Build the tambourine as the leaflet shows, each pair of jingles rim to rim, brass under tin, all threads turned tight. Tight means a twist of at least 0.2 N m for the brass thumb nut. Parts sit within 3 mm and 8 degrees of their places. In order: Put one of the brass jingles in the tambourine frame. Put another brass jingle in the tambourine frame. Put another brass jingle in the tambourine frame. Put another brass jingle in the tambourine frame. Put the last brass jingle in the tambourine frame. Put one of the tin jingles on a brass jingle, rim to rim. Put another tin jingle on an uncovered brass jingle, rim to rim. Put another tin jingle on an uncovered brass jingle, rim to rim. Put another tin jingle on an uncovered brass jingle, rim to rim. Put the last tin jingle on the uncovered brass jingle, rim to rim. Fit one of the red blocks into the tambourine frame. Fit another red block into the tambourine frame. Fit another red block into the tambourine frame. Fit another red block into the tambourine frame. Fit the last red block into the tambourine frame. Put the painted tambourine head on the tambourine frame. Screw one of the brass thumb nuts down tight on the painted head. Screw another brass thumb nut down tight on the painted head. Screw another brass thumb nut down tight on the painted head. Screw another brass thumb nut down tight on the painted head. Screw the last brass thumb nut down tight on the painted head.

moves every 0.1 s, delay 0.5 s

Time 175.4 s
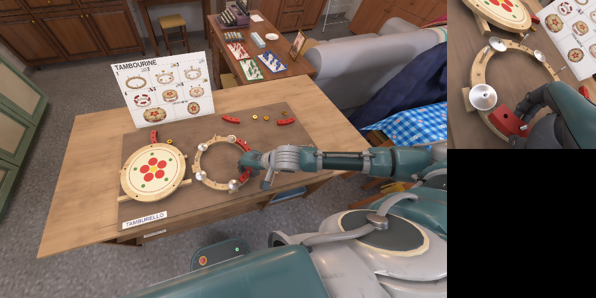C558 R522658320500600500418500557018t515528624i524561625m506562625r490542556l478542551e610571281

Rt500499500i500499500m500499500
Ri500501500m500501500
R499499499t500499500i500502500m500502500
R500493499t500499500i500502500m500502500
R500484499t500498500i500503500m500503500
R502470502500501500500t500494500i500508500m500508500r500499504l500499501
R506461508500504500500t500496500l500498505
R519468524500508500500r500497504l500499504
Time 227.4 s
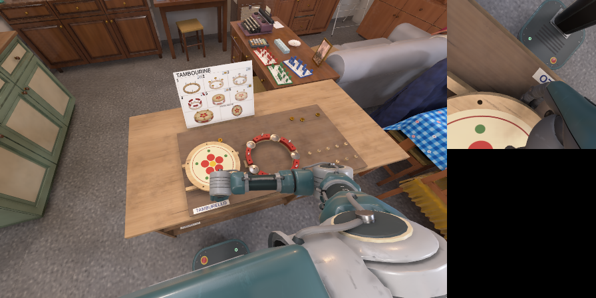C558 R493676316476561575519579442050t515515624i524582626m507579625r490540566l479539559e575612289

R501498495519500505500t501515496i500490499m500489498r500500497l501501498
R500497496519500506500t500510497i500491499m500490499r500500497l500500498
R500498496519500506500t500508498i500492499m500491499r500500497l500500498
R500498497515500505500t498483505i501502502m500503503r500500502l500500502
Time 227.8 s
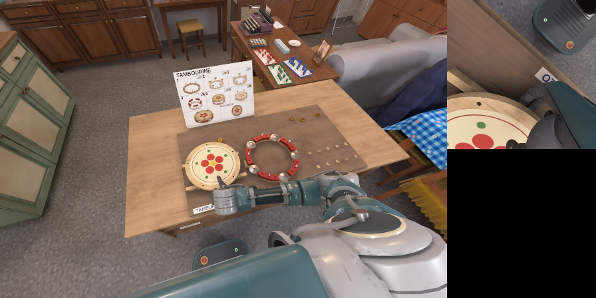C558 R493673315472541587513591461042t515522624i524579625m507577625r490540565l478540559e578614285

Rt498480505i501504502m500505503l500499503
R499499499503500501500t498481504m500506503r500500503
Rt500495501m500502501r500500502l500500502
Rt501502500m500499500r500500502l500500502
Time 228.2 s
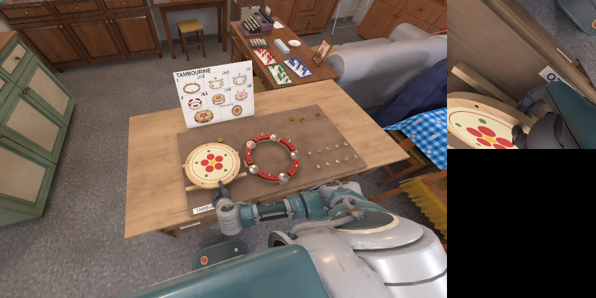C558 R493671313470516594505599485012t517540619i523567624m506566622r490540561l479540555e579616279

Rt501504499r500500502
Rt500507499i500498499m500495499r500500502
Rt500506500m500493500
Ri500499500m500499499
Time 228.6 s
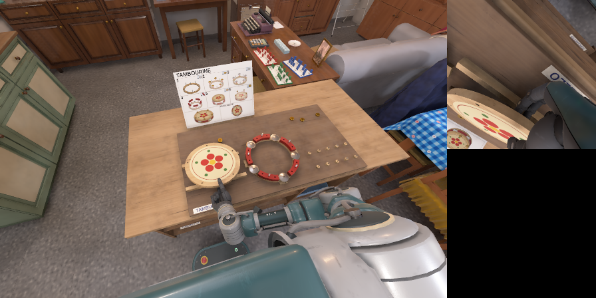C558 R493670313470501595500600499033t514522625i524570626m506570626r490540563l478539557e579618276

Rt500504500i500501500
Rt500504500
Rt500504500
Rt500504500
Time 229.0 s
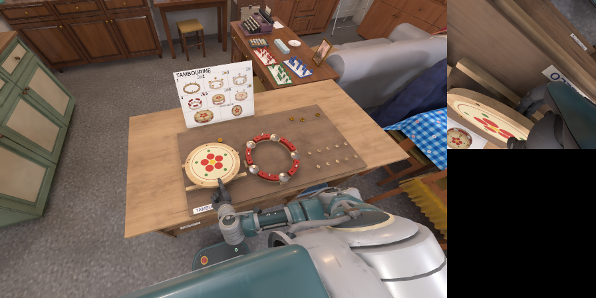C558 R493670313470501595500600499030t515525624i524569626m506569626r490540565l478539559e579618276

Rt500505500i500501500
hold
Rt500504500
Rt500504500
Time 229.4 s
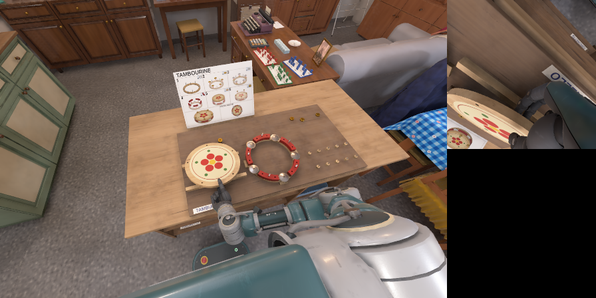C558 R493670313470501595500600499023t515531624i524569625m506569625r490540566l478539559e579618276

Rt500504500i500501500
R500499499501500500500t500504500
R500499499503500500500t500501499i499500500
R500498498505500501500t501510495i499494499m500494498r500501498l501500499
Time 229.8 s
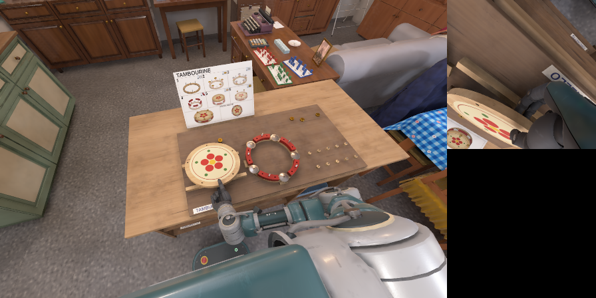C558 R493670313470501595500600499018t515536625i524570625m506569625r490540566l478539559e579618276

R499495498508500502500t502523489i499487497m500488496r500500497l501500497
R499493498510500503500t504531483i498483495m499482493r500500497
R499493499511500504500r500500497l501500497
R500491499510500503500i498486496r500500497
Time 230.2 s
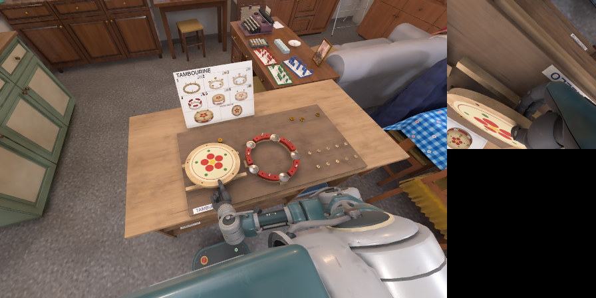C558 R493670313470501595500600499014t515540625i524571625m506569625r490540566l478539559e579618276

R500484500508500502500m500484494r500500497l500501498
R499478499506500502500r500500497l500500498
R499479500
R499486499503500501500r500501497l500501498
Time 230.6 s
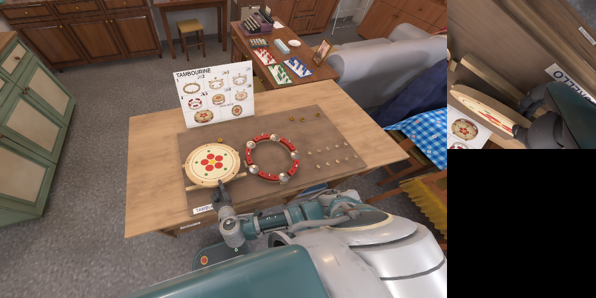C558 R493668313470491595498600509010t516543623i524568625m506568625r490540563l479539557e579619274

R499493499
R499497499
Rr499501499l500501499
hold
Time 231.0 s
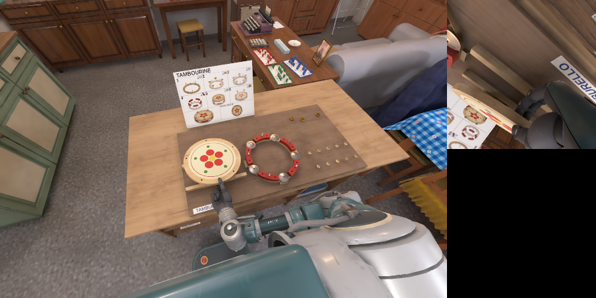C558 R494662313470481593494598519010t516543623i523567624m507567625r490540560l479540554e580619273

R499499499502500500500
R504499500r500502499
R511500501
R522500502501499500500
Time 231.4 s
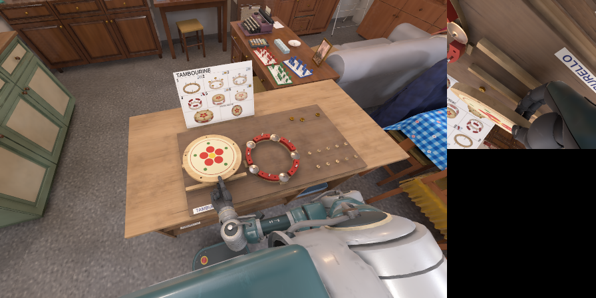C558 R493659313470479593494598520010t516542623i523567624m507567625r490541557l479541552e581618273

R530499503
R536499504
R539498505
R541499506501499500500
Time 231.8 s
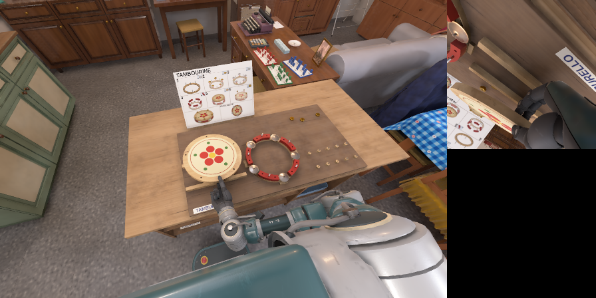C558 R494659313470478593494598521010t516543623i523567624m507567625r490542556l478541551e581618273

R542499506e528468501
R541499506502499500500e525468501
R541499506
R541499506
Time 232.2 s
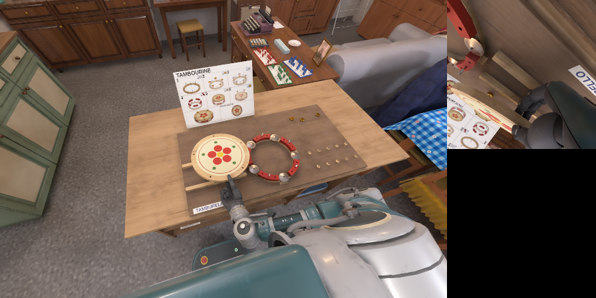C558 R505659315469478593494598521010t516543623i523567624m507567625r490543556l478541551e590611273

R541499505501499500500
R541499505
R542499505
R541499506501500499500
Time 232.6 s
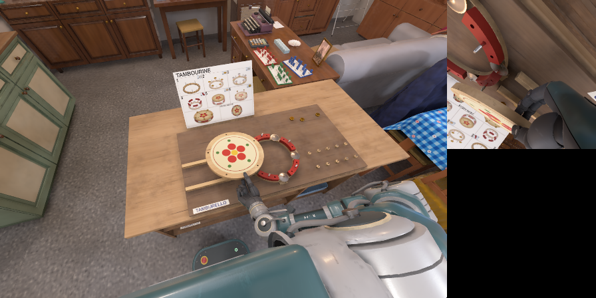C558 R521659317468478592494598521010t516542623i523567624m507567625r490543556l478541551e600599273

R541499506
R540499506502499500500
R539499505
R534499505501499500500
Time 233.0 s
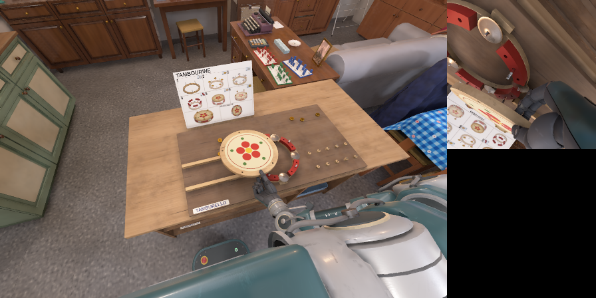C558 R538659320467478592493597521010t516543623i523567624m507567625r490543556l478541551e608587272

R528500504
R519503503
R511506501
R504505500
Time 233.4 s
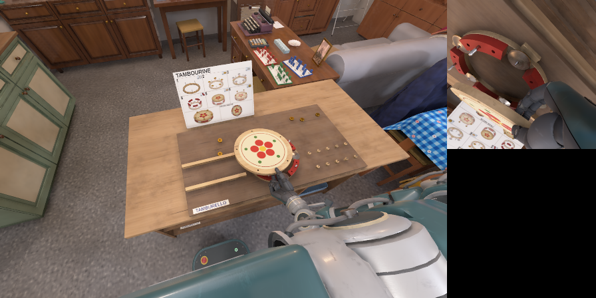C558 R554659323466478591494597522010t516543623i523567624m507567625r490543556l478541551e613577270

hold
R499500499
hold
hold
